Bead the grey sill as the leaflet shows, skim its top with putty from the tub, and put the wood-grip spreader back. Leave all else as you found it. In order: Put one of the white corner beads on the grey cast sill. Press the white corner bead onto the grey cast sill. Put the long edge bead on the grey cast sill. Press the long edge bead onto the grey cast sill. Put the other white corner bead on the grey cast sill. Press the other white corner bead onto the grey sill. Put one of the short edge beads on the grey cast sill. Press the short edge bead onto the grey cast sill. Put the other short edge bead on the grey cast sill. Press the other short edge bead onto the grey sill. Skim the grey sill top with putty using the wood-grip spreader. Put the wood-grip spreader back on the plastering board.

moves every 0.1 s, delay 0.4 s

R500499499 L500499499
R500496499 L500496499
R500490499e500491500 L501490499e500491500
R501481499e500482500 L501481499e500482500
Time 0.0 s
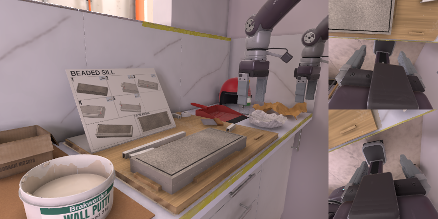C512 R638533459501600499579500562094e667435412 L570528424500600501579500561094e592438367

R501475499e501477499 L501475499e500477499
R501474498e501478498 L500473499e501477498
R500475499e501478499 L500475499e500478499
R500481499e499478502 L500481499e499479501
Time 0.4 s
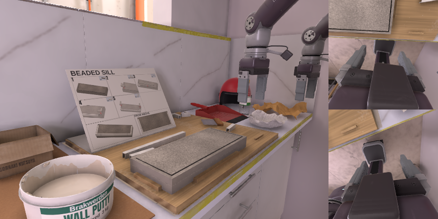C512 R638530459501600499579500562094e668434412 L570525424500600501579500561094e592437367

R500490499e498484503 L501490499e499485502
hold
hold
hold
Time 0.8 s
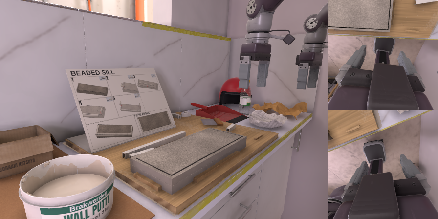C512 R638519459500600499579500562094e668424411 L570514424500600501579500561094e592427367

hold
hold
B501500503
B503502511
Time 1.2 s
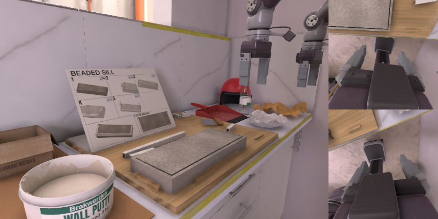C512 R638518459501600499579500562094e667420412 L570513424500600500579500561094e592423368

B506503522
R499499499 B510505533
L498500499 B512506543
B515508552
B517510560
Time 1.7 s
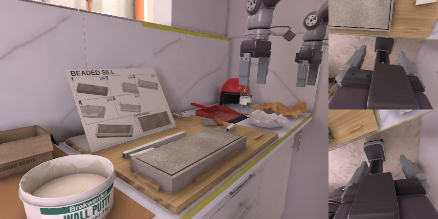C512 R636518459500600499578500563094e666420413 L569513424499600501578500562094e591423367

B519511567
B520512574
B521512578
B522513580
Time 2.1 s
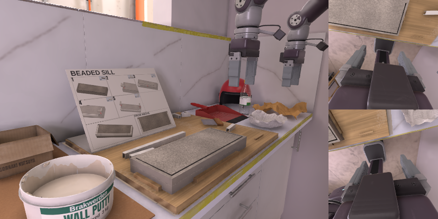C512 R616518459501600499568500573094e650420418 L554513414499600500569500573094e583423360

B523513582
B523513582
B523513581
B522512577
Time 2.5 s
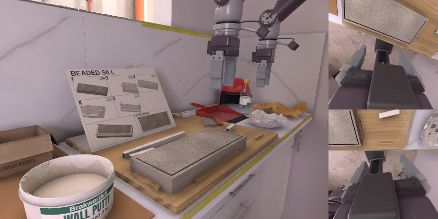C512 R589518454501600499554500584094e633420420 L537513398500600500554500584094e576423352

B520512573
L502499499 B518511568
B517510561
B515508552
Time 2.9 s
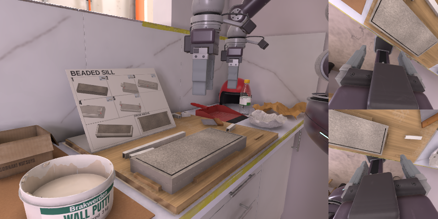C512 R557518441501600499532500595094e608420418 L519513374500600500532500595094e569423339

B512506543
B510505534
B507503523
B504502513
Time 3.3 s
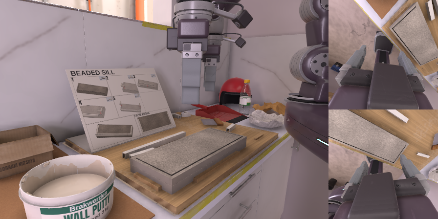C512 R533518424501600500512500599094e588420411 L510513351499600500512500599094e566423326

hold
hold
hold
hold
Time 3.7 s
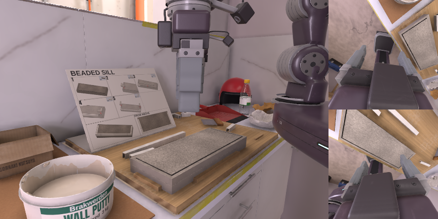C512 R522518413501600500501500600094e577420406 L507513338499600500501500600094e565423319

hold
hold
hold
hold
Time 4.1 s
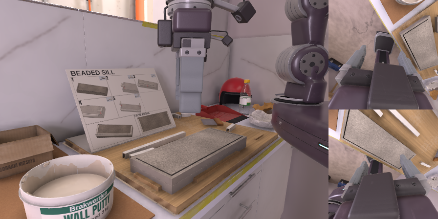C512 R522518412501600500501500600094e577420406 L507513337499600500501500600094e565423319

R500506520500505501500
R499513540500509503492
R498516551500511503500
R498516554501512503491
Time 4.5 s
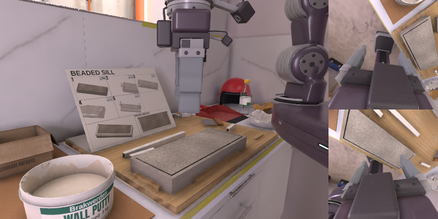C512 R522518412501600500501500600094e577420406 L507513337499600500501500600094e565423319

R498517554502512504500
R498517554502512504490
R498516554502513504500
R499516554503513503491
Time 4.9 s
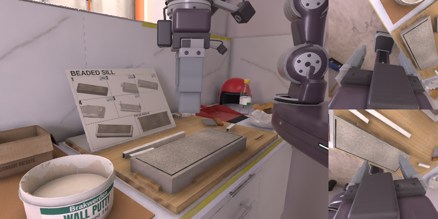C512 R521524429498600499514501599077e574421411 L507513337499600500501500600094e565423319

R499516554503512503500
R498517554503512503490
R498517554503513504500
R499516555503513504496
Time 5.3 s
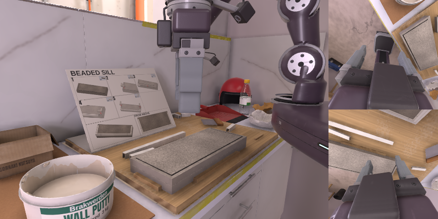C512 R521531451493600500531502595058e567425421 L507513337499600500501500600094e565423319

R499516555503512503500
R499516554503512503500
R498516554504512503500
R498516554504513503500
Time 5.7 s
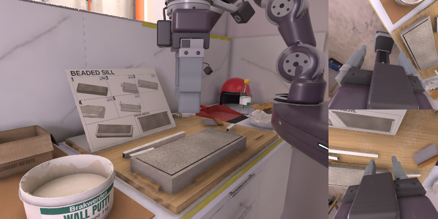C512 R520540476489599505550501587044e562434438 L507513337499600500501500600094e565423319

R499516554504513503500
R499516554504512503500
R499516554504512503500
R499515553504512503500
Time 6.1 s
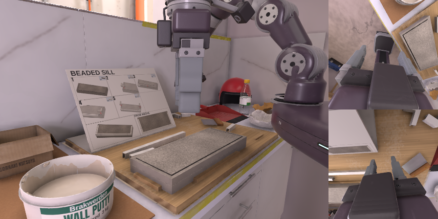C512 R520547499487599510564501577044e559445451 L507513338499600500501500600094e565423319

R500513545503511502500
R500510536503509502500
R500505522503505502500
R500501510502502501500
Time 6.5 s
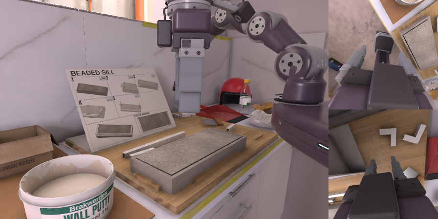C512 R520554519486598515575500566044e558455461 L507513337499600500501500600094e565423319

hold
hold
hold
hold
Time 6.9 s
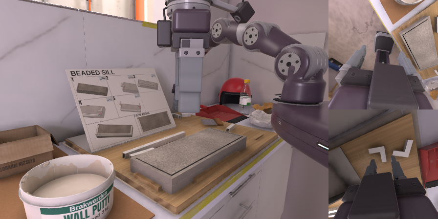C512 R520558532486597519581500558044e557467468 L507513338499600500501500600094e565423319

hold
R502498498
R502497498
hold
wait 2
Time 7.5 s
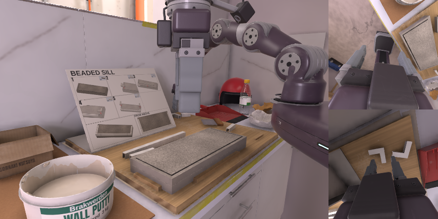C512 R520558533486597519582500558044e557468468 L507513337499600500501500600094e565423319

R500513498500501500484
R500525498
R500523498
R501513499
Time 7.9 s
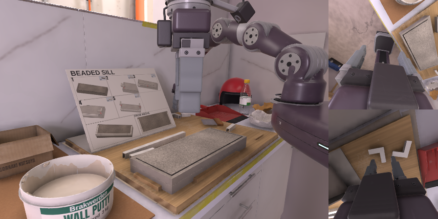C512 R520557532486597520582500558044e558467468 L507513337499600500501500600094e565423319

R501506499
R501503498501501501472
hold
R501499499500500500500
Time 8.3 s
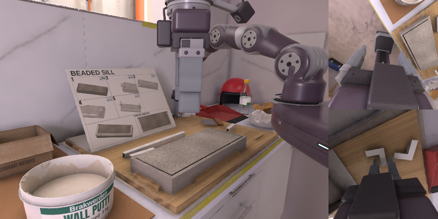C512 R519566532486597519582500557028e556473470 L507513338499600500501500600094e565423319

hold
R501496498500499500500
R501479492500497500500
R502461485500492500500
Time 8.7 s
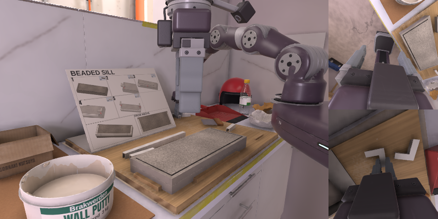C512 R519567532486597520583500557015e556473470 L507513337499600500501500600094e565423319

R509459472499484500500
R517472461498477500500
R522485456498473499500
R522494455498471499500
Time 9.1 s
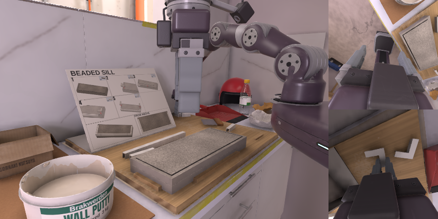C512 R519562530485597520580500559015e557470469 L507513338499600500501500600094e565423319

R519498454498471499500
R515499452498471498500
R510499450498471498500
R504499449498471499500
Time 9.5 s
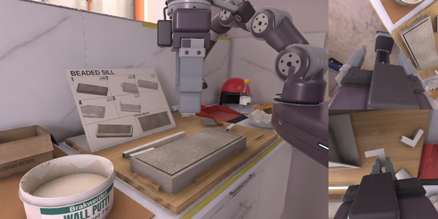C512 R525552514480597513556501583015e562453461 L507513337499600500501500600094e565423319

R498499449498471499500
R495499450498471498500
R492499450498471498500
R490499450499471499500
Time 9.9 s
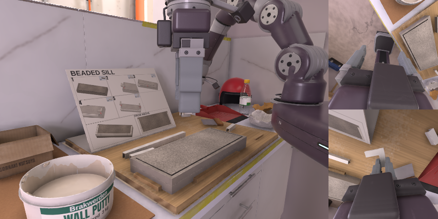C512 R530552494478598502518502598015e566445454 L507513337499600500501500600094e565423319

R490499450499471499500
R490499450499471499500
R490499450499471498500
R490499451499471499500
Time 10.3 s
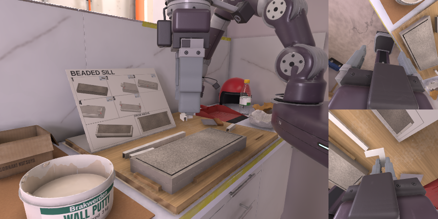C512 R526552474482598492477504597015e563441446 L507513337499600500501500600094e565423319

R491499452499471499500
R491499451499471499500e484497479 Le501500500
R490499451500471499500
R490499451500471499500
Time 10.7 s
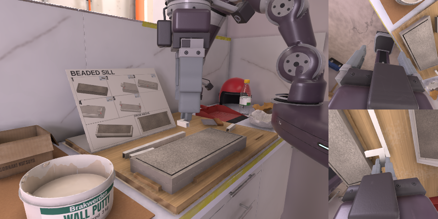C512 R520552452490598484436506576015e557439435 L507513337499600500501500600094e565423319

R490499452500471499500
R490499452500471499500
R490499452500471499500
R490499453500471499500
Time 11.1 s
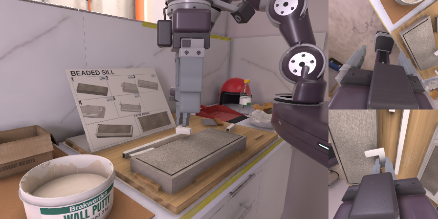C512 R516552432499598483410507544015e551438425 L507513337499600500501500600094e565423319

R490499453500471499500
R490499453500472499500
R490500453501472499500
R489500453501471500500
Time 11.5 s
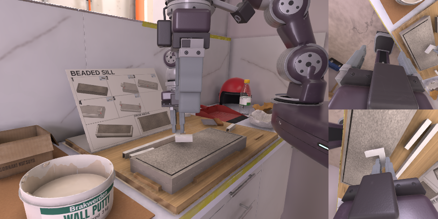C512 R511553415508599485401509508015e547439417 L507513337499600500501500600094e565423319

R489499453500471500500
R489499454500472500500
R491500459501475500500
R492499466500479500500
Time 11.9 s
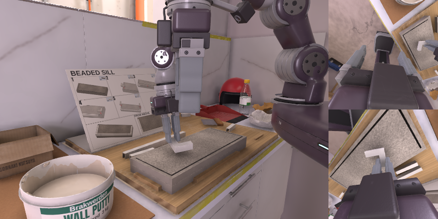C512 R506553396515599491406511468015e541441404 L507513337499600500501500600094e565423319

R495499478500487501500
R498499491500494501500
hold
R501499500499500500500
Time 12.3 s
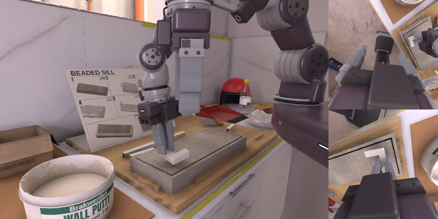C512 R501553379517598499425513435015e538445392 L507513337499600500501500600094e565423319

hold
hold
hold
hold
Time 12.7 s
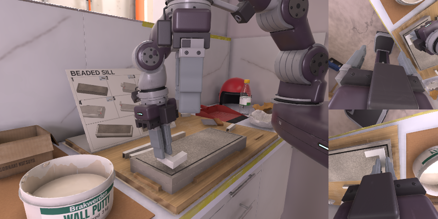C512 R500553375517599500431512429015e537447388 L507513337499600500501500600094e565423319

R501499501
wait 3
R501504483
R502508468500501499500
R502508474
R501506490
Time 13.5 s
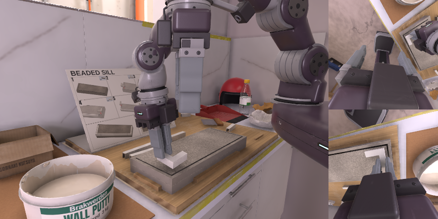C512 R500553375517599500431512429015e537447388 L507513337499600500501500600094e565423319

R501504500
R501502502
R501502503
R501502505
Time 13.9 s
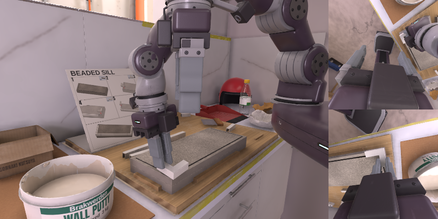C512 R500555366518598500430513430015e536450383 L507513337499600500501500600094e565423319

R501502508
R501502508
R501504506497499500500
R501506504492499500500
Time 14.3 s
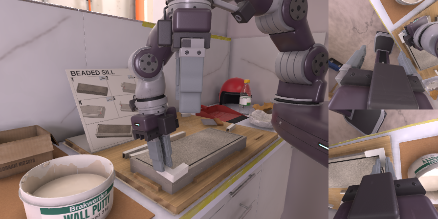C512 R499556366518598499430512430015e535451383 L507513337499600500501500600094e565423319

R502506503489500500500
R502504502490500499500
R502503501494500499500
R503504500
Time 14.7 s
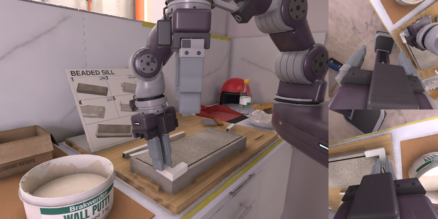C512 R499557368518598497430510429015e535451385 L507513337499600500501500600094e565423319

hold
hold
hold
R502500500500500499510
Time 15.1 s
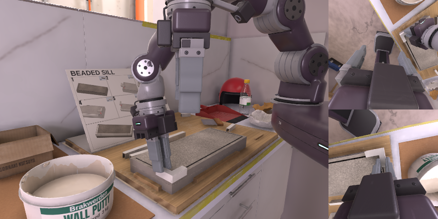C512 R499559368518597483430500429015e534451389 L507513337499600500501500600094e565423319

hold
R501499500
R501494500
R502489501
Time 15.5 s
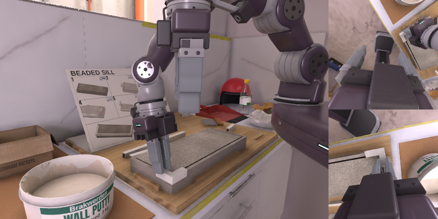C512 R499560368518597483430500428015e534452389 L507513337499600500501500600094e565423319

R507491507500500501500
R511498511
R509505509
R504508503
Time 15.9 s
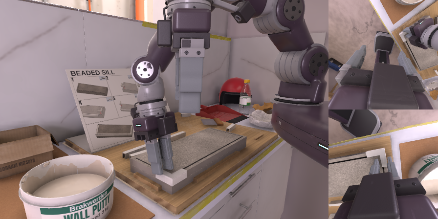C512 R499558368518597483430501428025e534451389 L507513337499600500501500600094e565423319

R501506500
hold
hold
R498490510501505501500
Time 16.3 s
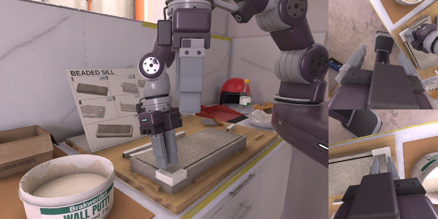C512 R502558371518597483430500428025e536449391 L507513337499600500501500600094e565423319

R496481521503511502503
R495483529504518504500
R495492533505523505505
R495497535507525504500
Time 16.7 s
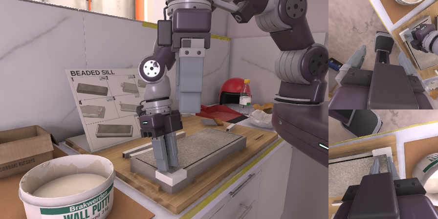C512 R502558373517597483428501430025e536449392 L507513337499600500501500600094e565423319

R494499535508526504504
R494500534508525503500
R494499535508526502505
R495499535508526502500
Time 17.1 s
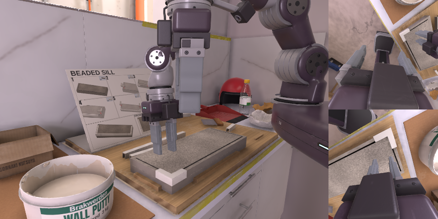C512 R500554386507599487411500455033e540443398 L507513337499600500501500600094e565423319

R496499536509526501500
R497499536509526500500
R496499536509526500500
R497500535509525499500
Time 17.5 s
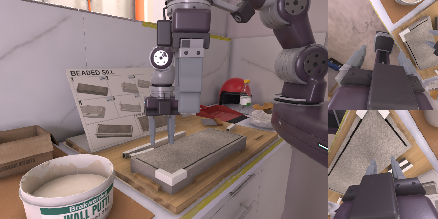C512 R498554399501600495401500486042e541442402 L507513337499600500501500600094e565423319

R497499535508525498503
R497499535508526497500
R498501535508526496500
R498506531507523496500
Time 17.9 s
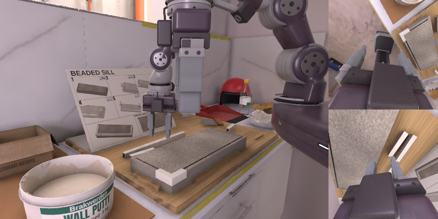C512 R497554414502600507403500524042e540442407 L507513337499600500501500600094e565423319

R499509526506520497500
R500507516505513498500
R500503507503506499500
hold
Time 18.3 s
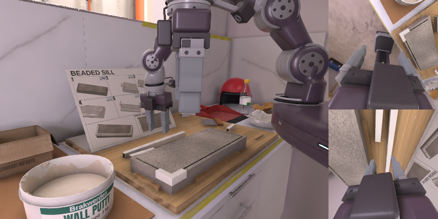C512 R496554428511598515418501557045e537446412 L507513337499600500501500600094e565423319

hold
hold
R501500500
hold
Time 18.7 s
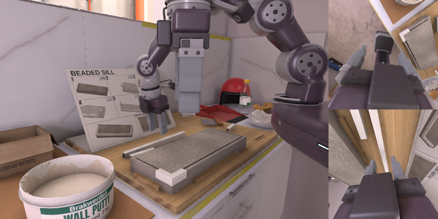C512 R495557434517597517428500570045e533451415 L507513337499600500501500600094e565423319

hold
R501512499500500500483
R501524499
R500523499
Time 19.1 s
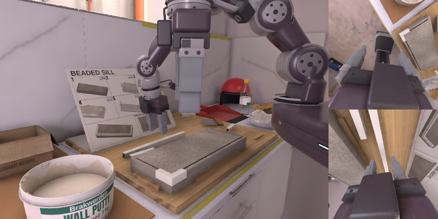C512 R496557434517597518428500570045e533451415 L507513337499600500501500600094e565423319

R500514499499499501500
R501506499
R502503500
hold
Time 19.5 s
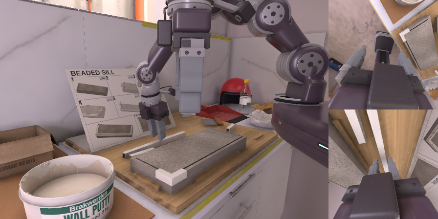C512 R496564434517597517428500570028e531455416 L507513337499600500501500600094e565423319

hold
R500499500500500500472
hold
hold
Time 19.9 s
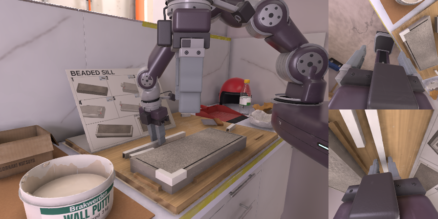C512 R496567434516597517428500569028e529457416 L507513337499600500501500600094e565423319

R501498499
R502495499
R505481497
R510466493501500501500
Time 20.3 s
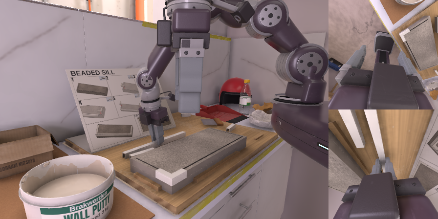C512 R495567434517597517428501569015e529457416 L507513337499600500501500600094e565423319

R520463485
R530472478502500501500
R536484474502501501500
R539494471502501501500
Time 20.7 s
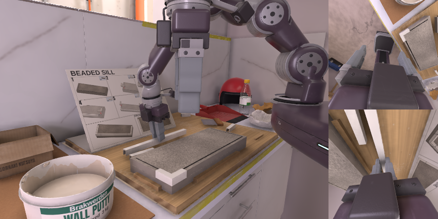C512 R496562434516597517428500569015e531455416 L506513337499600500501500600094e565423319

R541499470501500501500
R542501470501500501500
R542501470501501501500
R541501471502501502500
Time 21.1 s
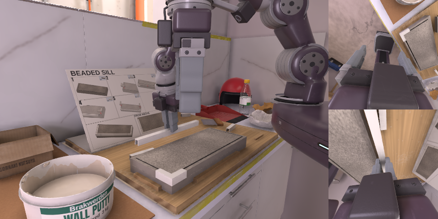C512 R508553424513597520428496569015e541442410 L507513337499600500501500600094e565423319

R536501474
R529501479501500501500
R518501487500500500500
R509501494
